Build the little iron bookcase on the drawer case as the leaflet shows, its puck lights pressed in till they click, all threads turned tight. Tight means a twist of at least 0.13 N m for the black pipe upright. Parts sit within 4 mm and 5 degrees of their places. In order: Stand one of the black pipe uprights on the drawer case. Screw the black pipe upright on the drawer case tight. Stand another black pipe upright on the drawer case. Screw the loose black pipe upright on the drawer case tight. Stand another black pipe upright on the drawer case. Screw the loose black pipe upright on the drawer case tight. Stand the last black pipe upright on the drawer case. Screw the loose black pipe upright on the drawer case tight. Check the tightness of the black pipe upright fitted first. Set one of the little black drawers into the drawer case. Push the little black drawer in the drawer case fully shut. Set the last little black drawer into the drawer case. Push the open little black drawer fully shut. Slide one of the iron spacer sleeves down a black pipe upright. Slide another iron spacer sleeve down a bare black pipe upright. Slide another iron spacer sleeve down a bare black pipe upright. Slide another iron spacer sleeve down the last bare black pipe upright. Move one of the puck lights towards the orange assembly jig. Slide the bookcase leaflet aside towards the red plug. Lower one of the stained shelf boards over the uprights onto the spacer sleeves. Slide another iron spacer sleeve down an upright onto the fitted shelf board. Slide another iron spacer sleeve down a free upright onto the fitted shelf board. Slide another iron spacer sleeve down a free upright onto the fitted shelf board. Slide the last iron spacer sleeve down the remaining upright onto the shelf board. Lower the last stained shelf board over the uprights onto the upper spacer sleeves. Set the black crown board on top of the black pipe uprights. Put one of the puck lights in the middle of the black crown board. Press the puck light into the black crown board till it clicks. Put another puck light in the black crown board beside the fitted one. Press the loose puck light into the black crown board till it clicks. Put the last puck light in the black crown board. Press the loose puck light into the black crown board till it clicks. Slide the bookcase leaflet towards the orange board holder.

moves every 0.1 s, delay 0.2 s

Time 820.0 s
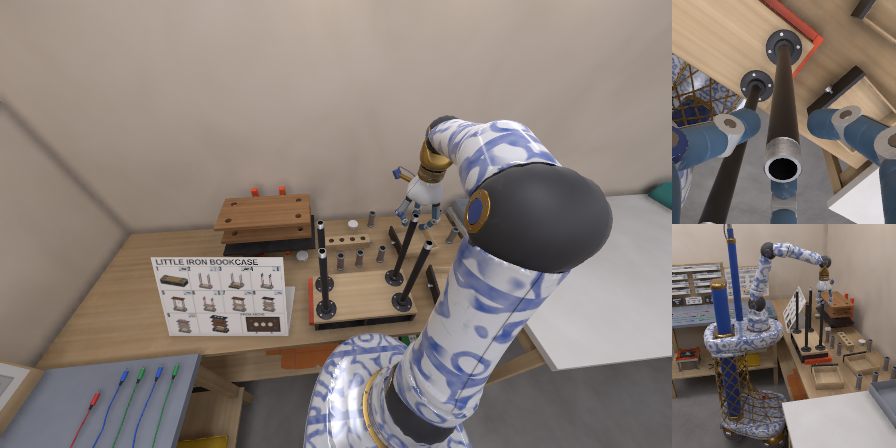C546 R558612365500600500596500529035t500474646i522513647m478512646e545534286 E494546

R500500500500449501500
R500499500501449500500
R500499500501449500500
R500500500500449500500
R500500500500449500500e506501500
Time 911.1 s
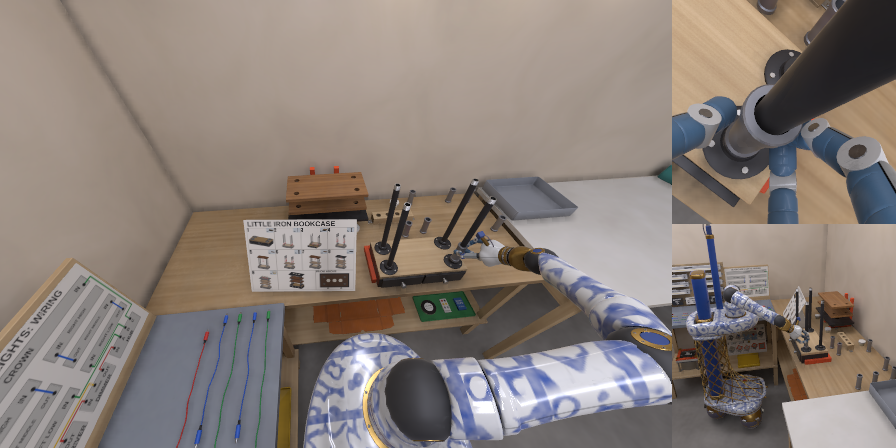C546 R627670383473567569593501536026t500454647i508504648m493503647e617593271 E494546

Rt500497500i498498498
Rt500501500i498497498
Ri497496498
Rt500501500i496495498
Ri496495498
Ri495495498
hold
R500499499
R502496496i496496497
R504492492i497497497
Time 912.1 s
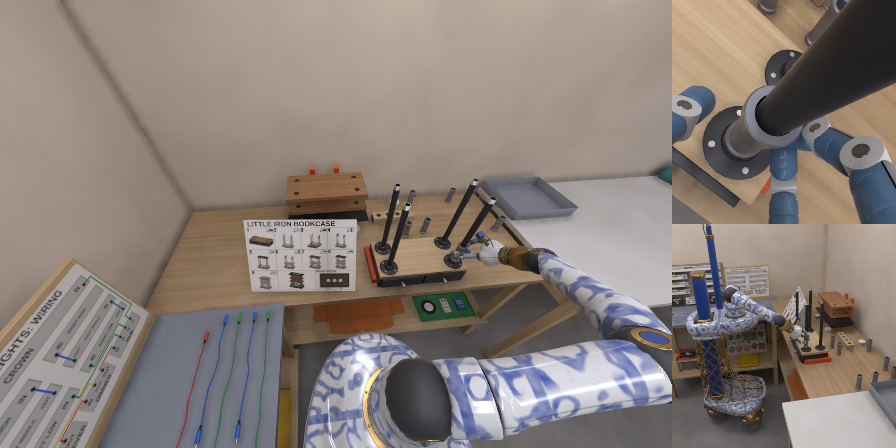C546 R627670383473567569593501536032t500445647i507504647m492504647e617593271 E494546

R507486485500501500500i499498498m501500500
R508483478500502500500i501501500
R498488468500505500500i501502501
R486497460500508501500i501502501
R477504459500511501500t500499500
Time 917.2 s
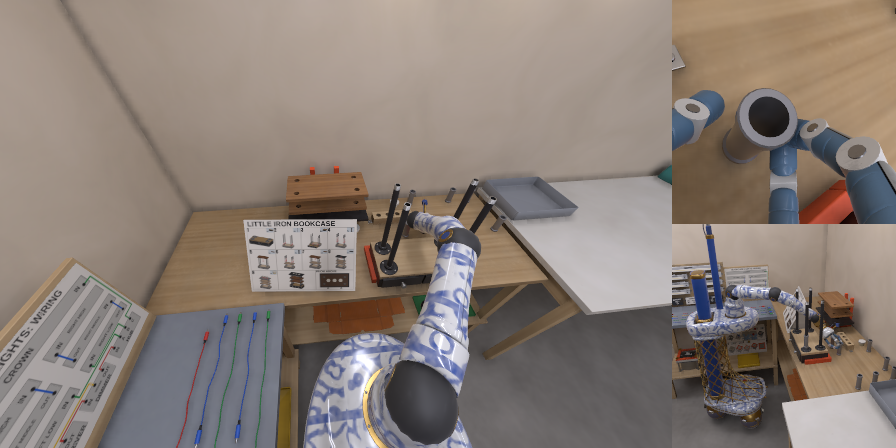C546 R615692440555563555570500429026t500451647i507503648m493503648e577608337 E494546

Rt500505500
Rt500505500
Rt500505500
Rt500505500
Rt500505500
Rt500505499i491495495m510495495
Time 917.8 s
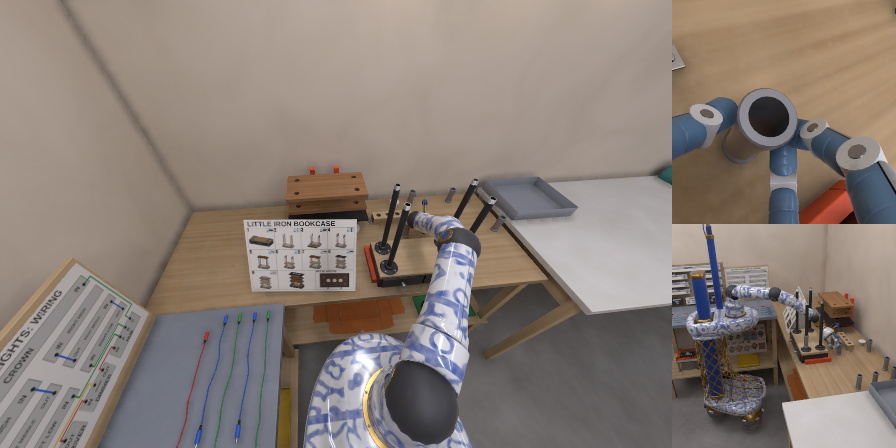C546 R615692440555563555570500429020t500460647i507503648m493503648e577608337 E494546

Rt500511497i484491490m517490489
Rt500516495i478488485m522487484
Ri479489485
Rt500516495i478489485m522488484
R500498500
R500493500
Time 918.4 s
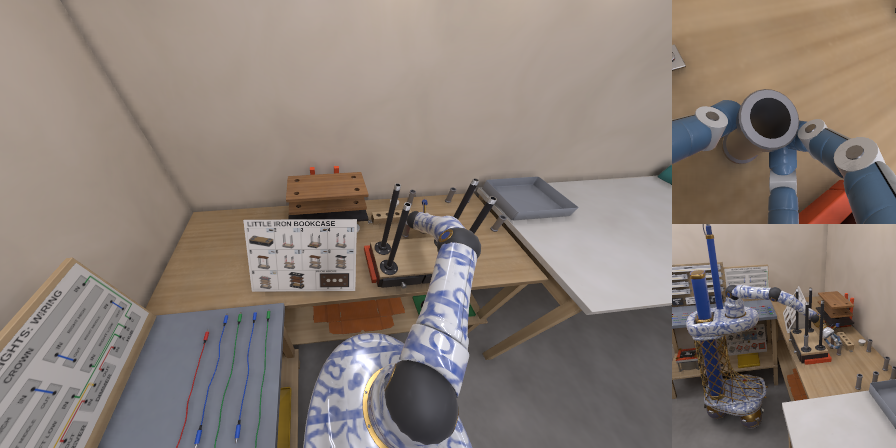C546 R615692440555563554570500429016t500463647i505502647m495502648e577608337 E494546

R500485500
R500473499
R499463498
R497455496500501501500
R495451495
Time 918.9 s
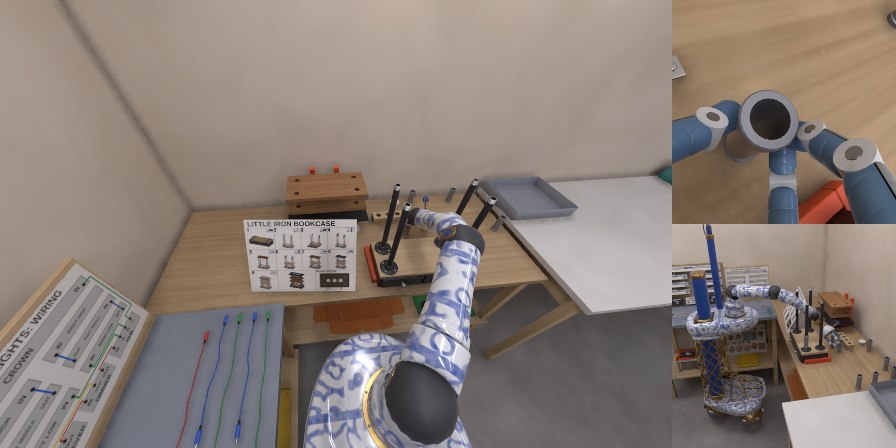C546 R615686440555563555570500429016t500463647i505502647m495502648e578604336 E494546

R494448493e503465488
R493447493499501500500
R493446492
R493446492500501500500
R493446492
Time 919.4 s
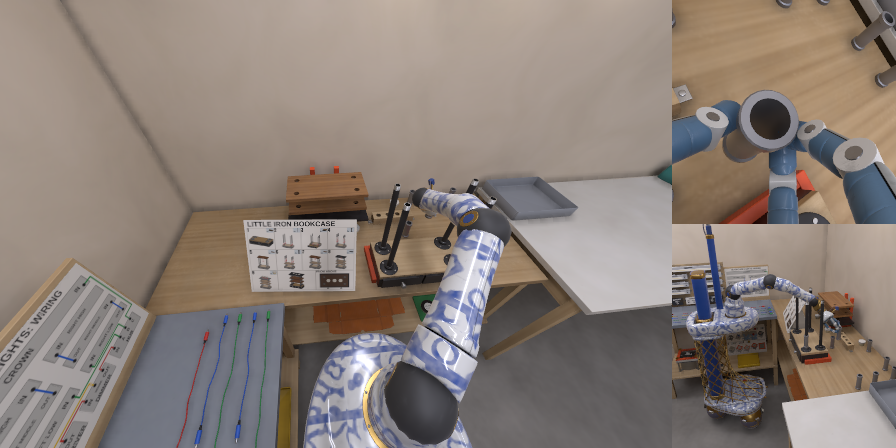C546 R612660437555564554570500428016t500463647i505502647m495502648e579585330 E494546

R493446492500501501500
R492447492499502501500
R490447492
R486449490e493478485
R481451488500502500500e491478485
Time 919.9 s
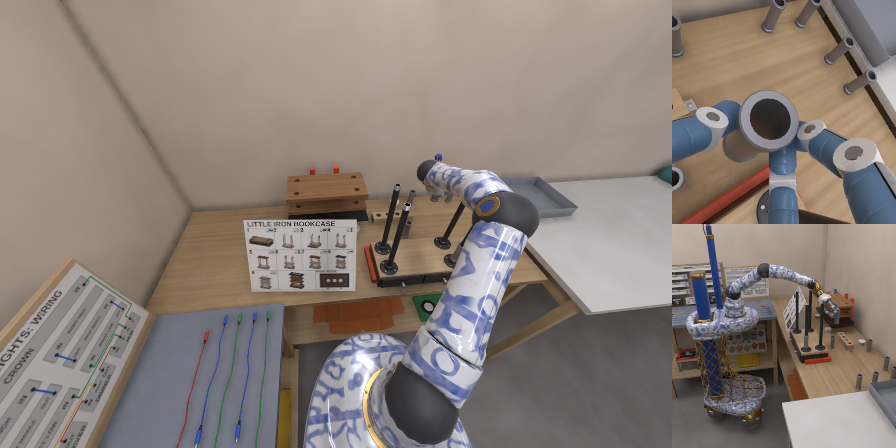C546 R608631432556564553568500427016t500463647i505502647m495502648e576568321 E494546

R476454485
R470458484
R465463482499502500500
R462467481
R461471479500502501500
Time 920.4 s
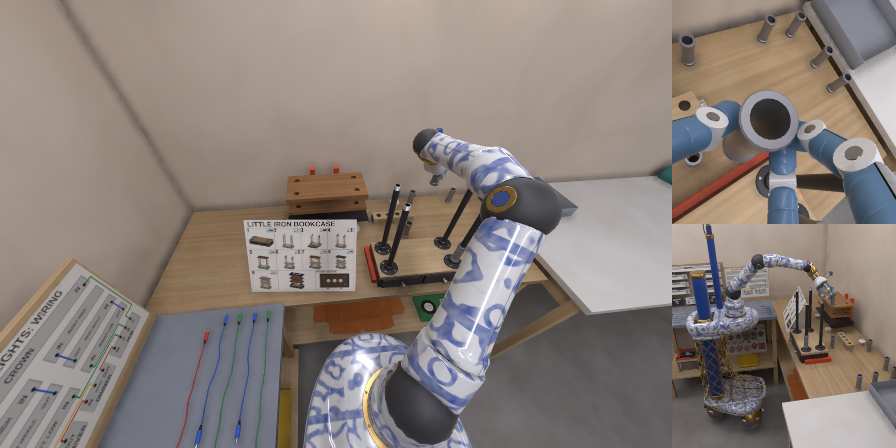C546 R597606425557564552567500426016t500463647i505502647m495502648e570555313 E494546

R461474477500502501500
R461478475499503500500
R462482475
R463486474499502501500
R467489474500503501500
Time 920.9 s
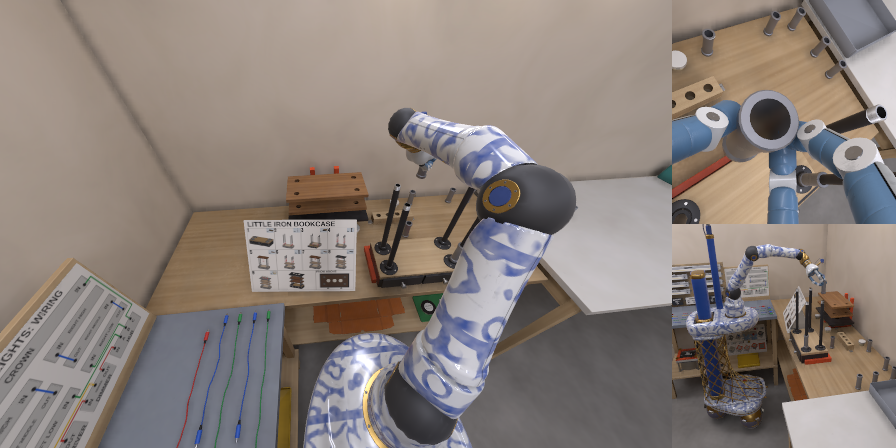C546 R576591413559564549564500423016t500463647i505502647m495502648e559544304 E494546

R474492480
R482495486
R491497492499501501500
hold
hold
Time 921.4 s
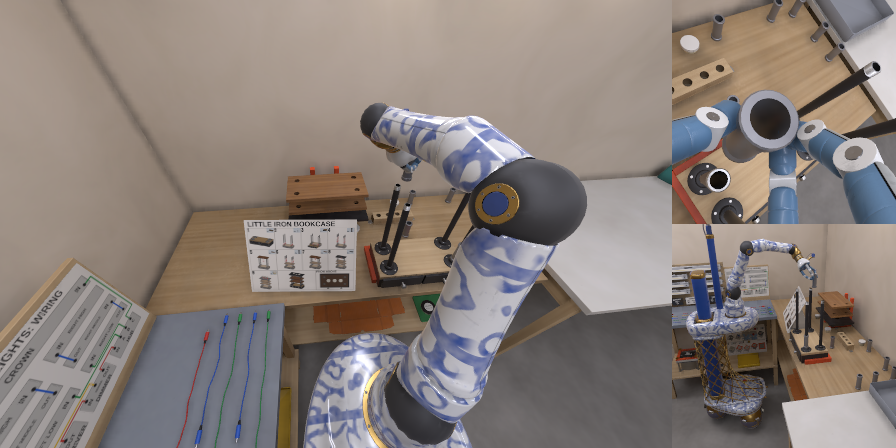C546 R561586402560564548562500422016t500463647i505502647m495502648e551538296 E494546

hold
R492501496
R485503492e497499497
R485504491e498499497
R491505494
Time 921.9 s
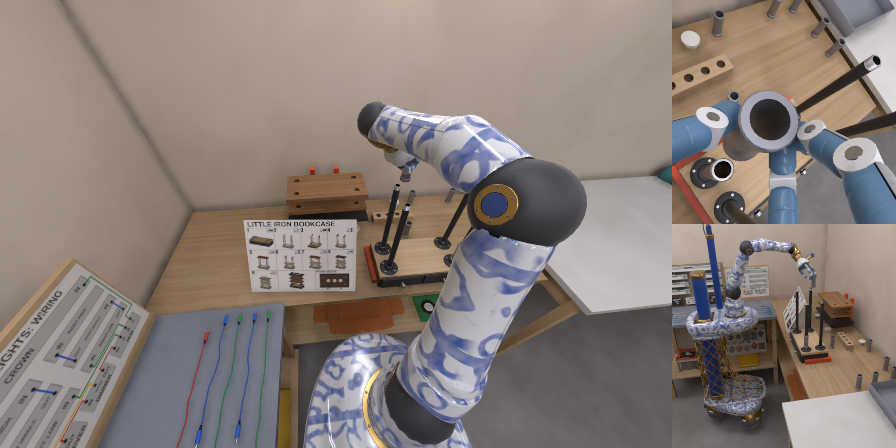C546 R558587400559565547562500421016t500463647i505502647m495502648e550538295 E494546

R495505497501500501500
R498504499
R500503500
R500504500
R500505500
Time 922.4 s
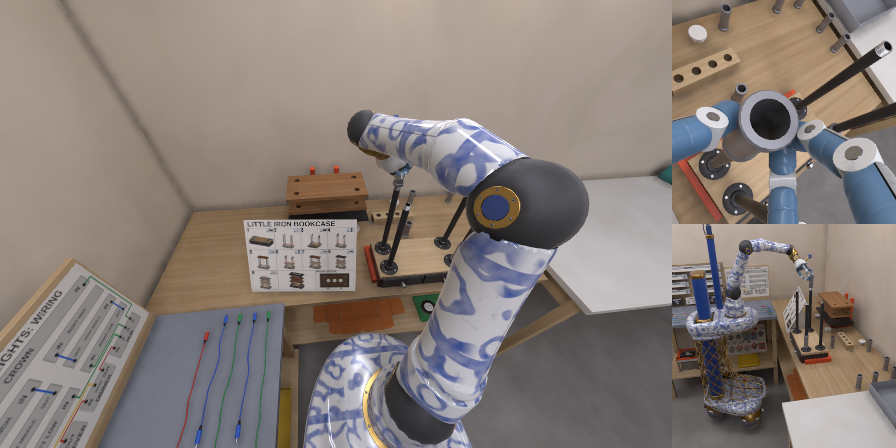C546 R554589398559565547562501421016t500463647i505502647m495502648e549538294 E494546

R500505499
R500503500
R500501500
hold
hold
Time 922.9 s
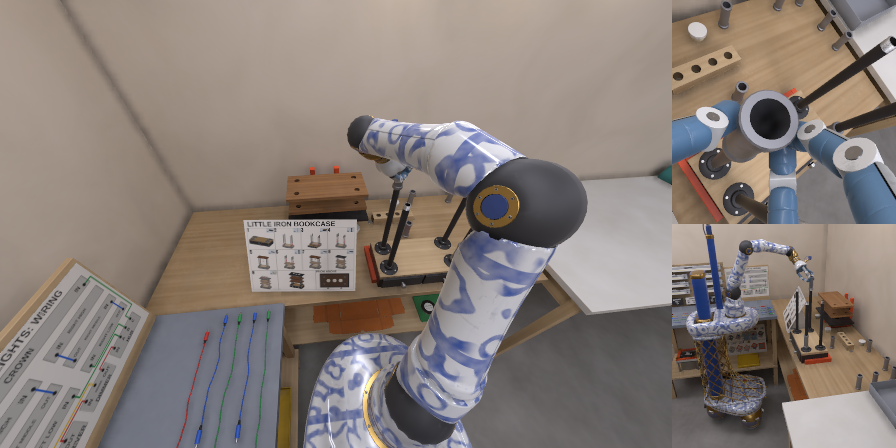C546 R554592398559565547562501421016t500463647i505502647m495502648e550538295 E494546

R500512500
R500527500
R500537500
R500542500
R500545500
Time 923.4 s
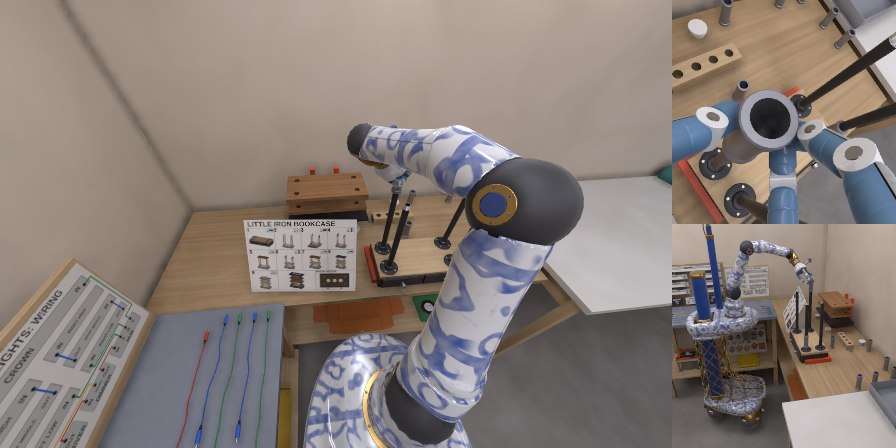C546 R554598398559565547562501421016t500463646i505502647m495502648e550539296 E494546

R500546501
R500546500e509514522
R500546500
R500546501
R500545500
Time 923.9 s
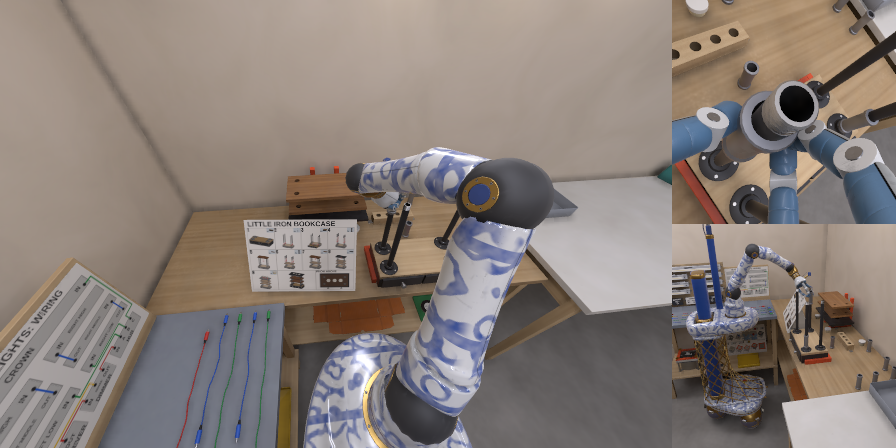C546 R554622398559565547562501421016t500464646i505502647m495502648e553544306 E494546

R500546501
R500545501e505524526
R500545501
R500545500
R500542500
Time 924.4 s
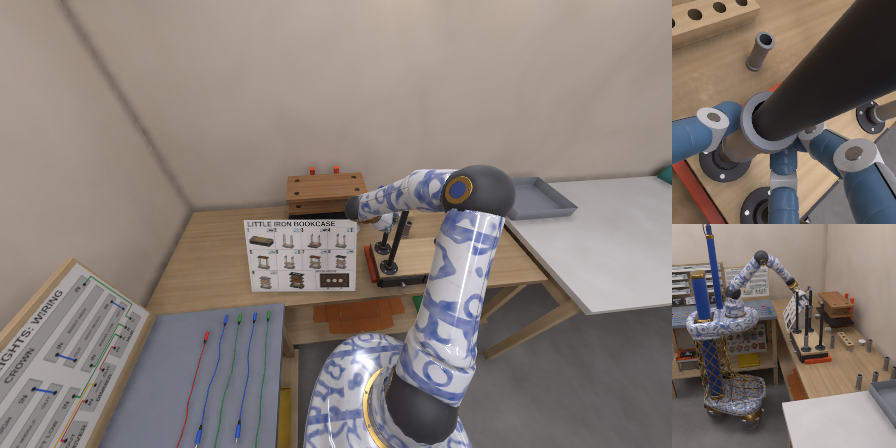C546 R554647398559565547561501421016t500464646i505503647m495503648e556555320 E494546

R500536501
R500526501
R500516500
R500507500e503507504
hold
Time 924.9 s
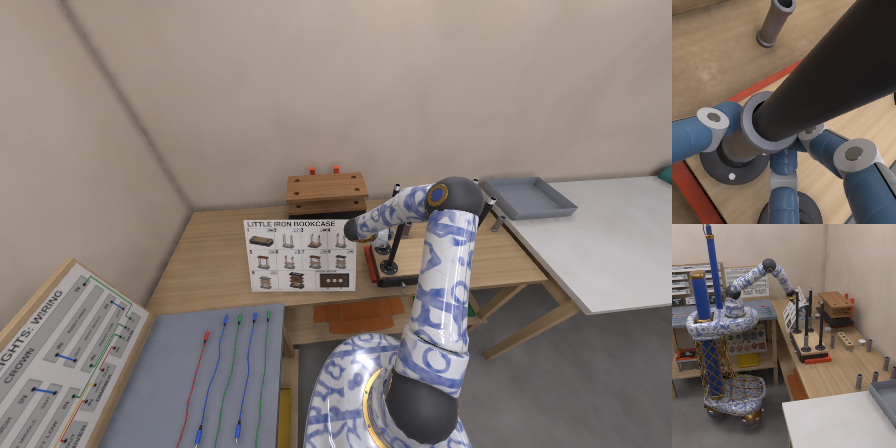C546 R554668398559565547561501421016t500464646i505503647m495503648e556567330 E494546

Ri478488484
hold
Rt500493500i496498497m504497496
Rt500485501i502502500m497502500
Rt500485501
Rt500484500i500501499m499501499
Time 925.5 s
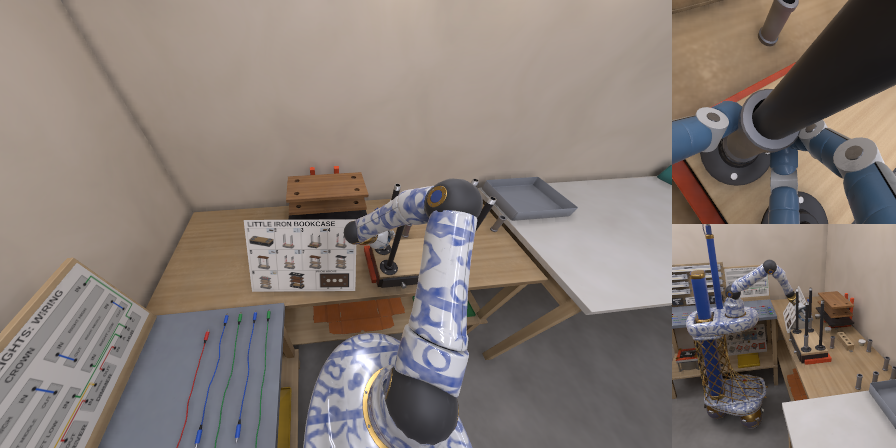C546 R554669398559565548561502421017t500463646i506502648m495503647e557568331 E494546

hold
Rt500496499
hold
Rt500501500
Ri499500499
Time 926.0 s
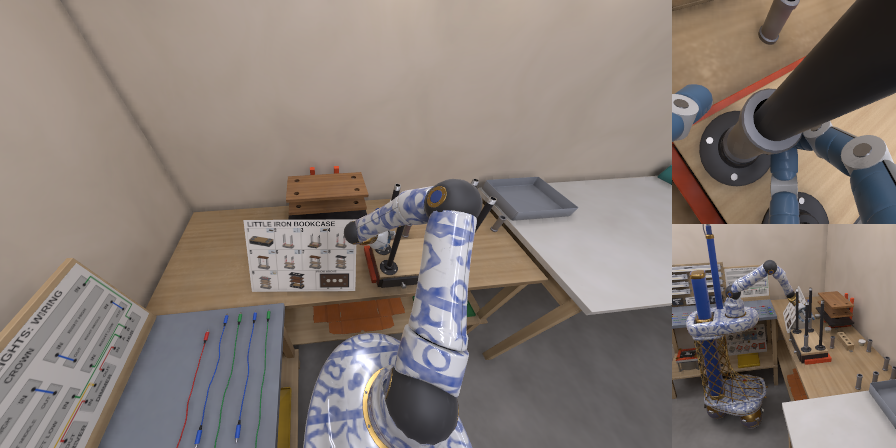C546 R554670398559565547561501421033t500444646i507504647m492504647e557569331 E494546

Ri498500499
Ri498499498
R500500500i499499499
Ri500499500
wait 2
R497496496
R494491492
R490483487i499500500m501500500
R487475483
R486464487
R487455493
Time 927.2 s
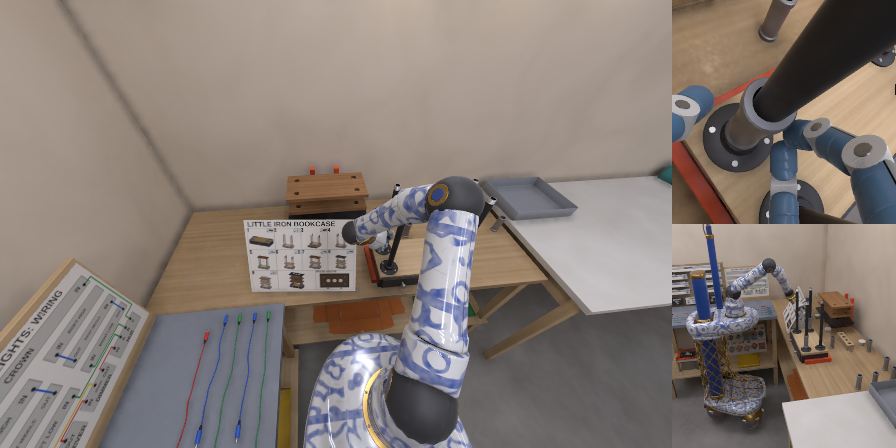C546 R551666395559565547562501421033t500444646i507504647m492504647e555565329 E494546

R487449498500500500500e494473473
R488447500e495475473
R490447501e493478473
R490447501e492480474
R490447501e492482475
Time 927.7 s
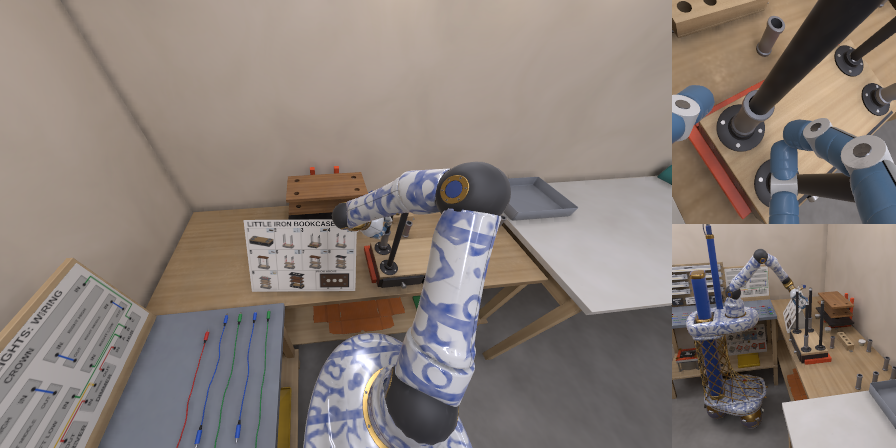C546 R544642391558565548562502422033t500444646i507504647m492504647e552550315 E494546

R491446502500499499500e492484476
R495446506500497499500e494487477
R502449510500495500500
R513455518500491500500
R524464524500487500500
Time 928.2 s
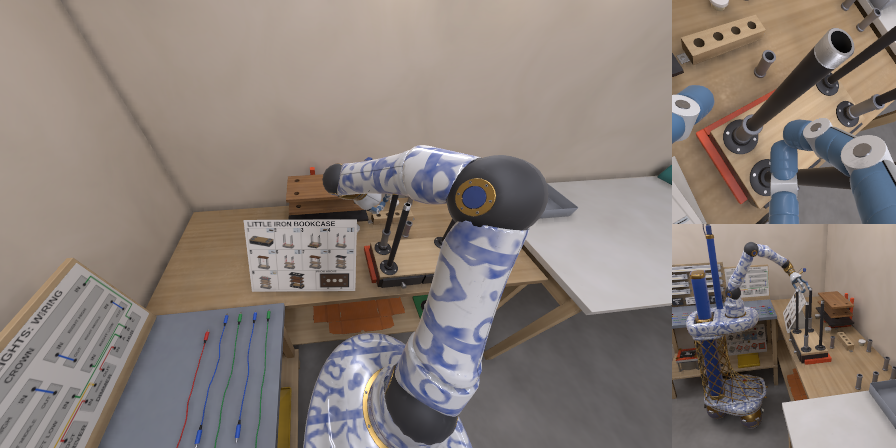C546 R539613392558565549564501423033t500444646i507504647m492504647e548540301 E494546

R534478530499484500500
R540491532500483500500
R543501533500482500500
R544508532500482501500e536512505
R544515530501482501500e542518508
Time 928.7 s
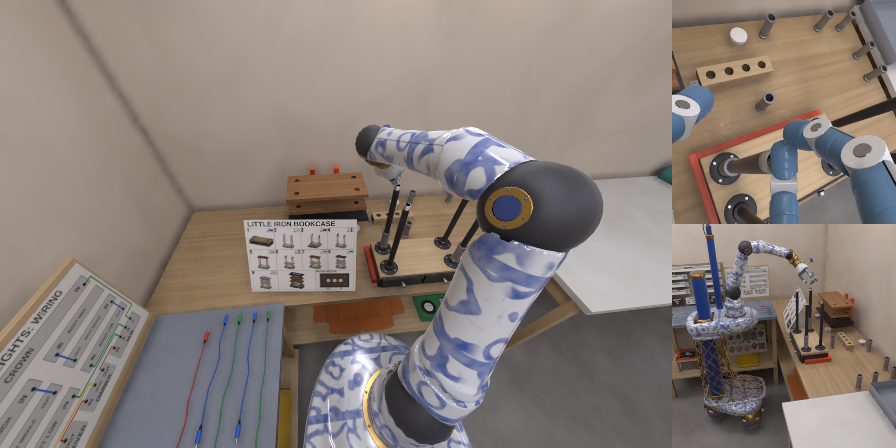C546 R553596406544566561580500441033t500444646i507504647m492504647e554538294 E494546

R542521528501482500500
R539526525500483500500
R536531522500484500500
R531537517501486500500
R526541512501488501500
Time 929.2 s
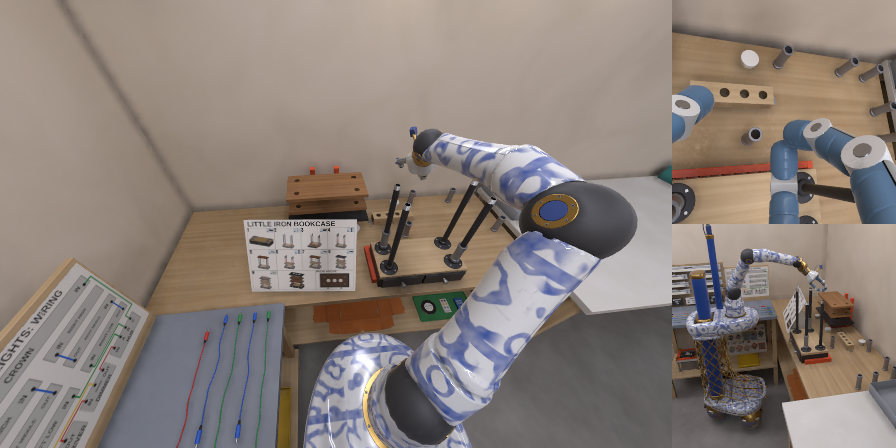C546 R575605422523567571595500469033t500444646i507504647m492504647e575549299 E494546

R520543508500490501500
R516544505500491500500
R511545502500492500500
R509544499500494500500
R508544497500495500500
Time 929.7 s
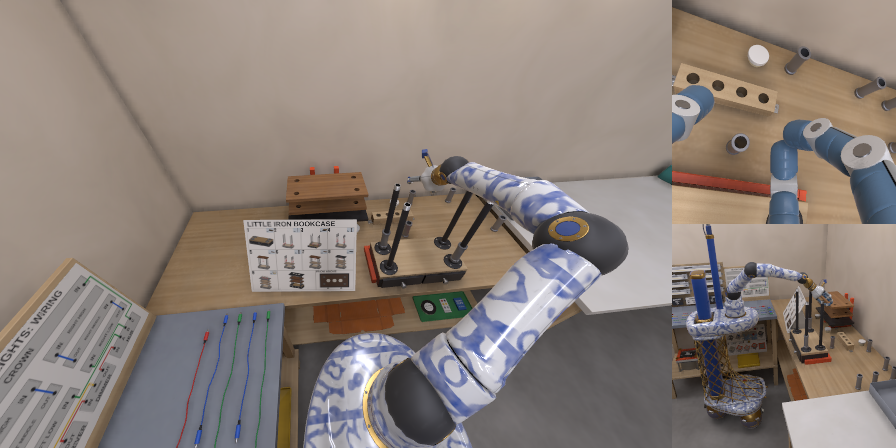C546 R588626428507567574600500490033t500444646i507504647m492504647e592565303 E494546

R506544496500495500500
R506544497500495500500
R506544497500495500500
R506543497500495500500
R507543496500495500500
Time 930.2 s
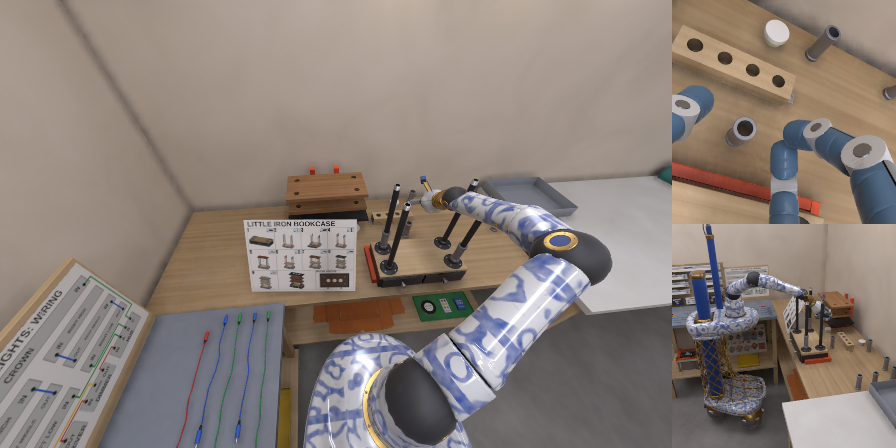C546 R592650427500567574600500501033t500444646i507504647m492504647e599578306 E494546

R507544497500495500500
R506542497500495500500
R504532498500496500500
R503522498
R502511499
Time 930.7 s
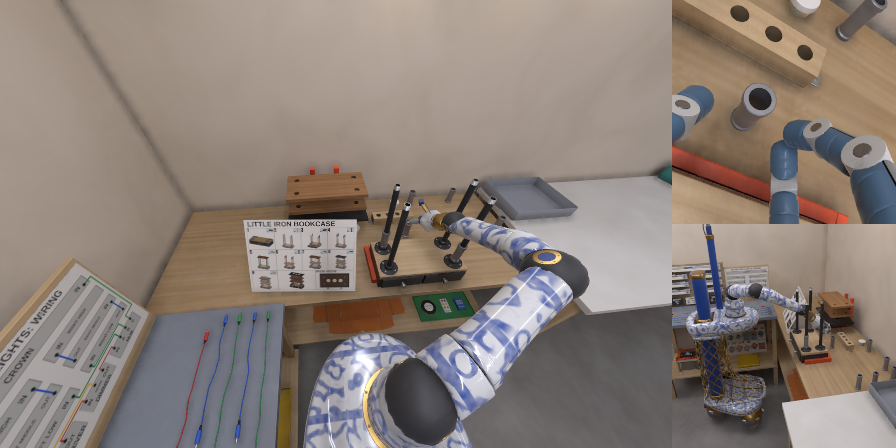C546 R595674426492568573599500511033t500444646i507504647m492504647e605595308 E494546

hold
R500500500
hold
hold
R500502502500499500500
R500505506
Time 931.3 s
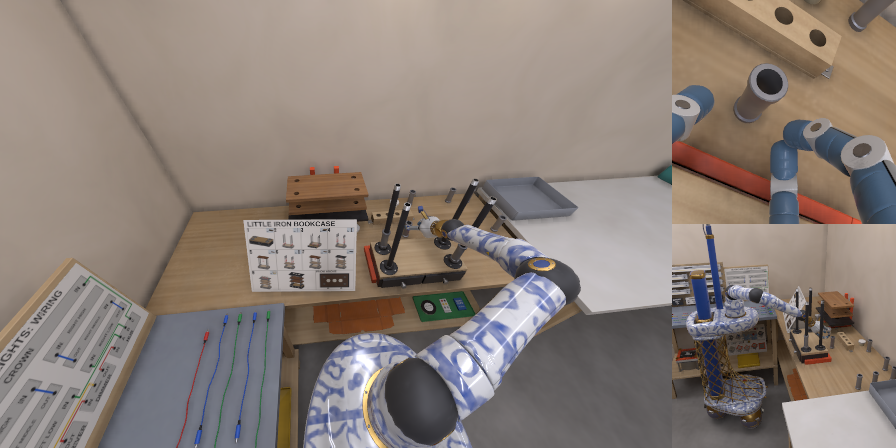C546 R596681425491568573599500512033t500444646i507504647m492504647e606600308 E494546

R500510511
R499514514500500501500
R499517516
R500518515500500500500
R497515514
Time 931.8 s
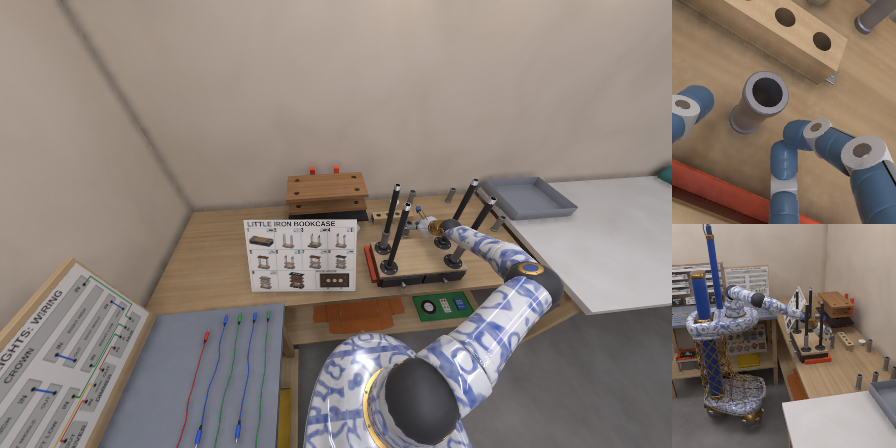C546 R596686431490568573599501513033t500444646i507504647m492504647e606607310 E494546

R495512511
R495507507
R497504503
R499501501
hold
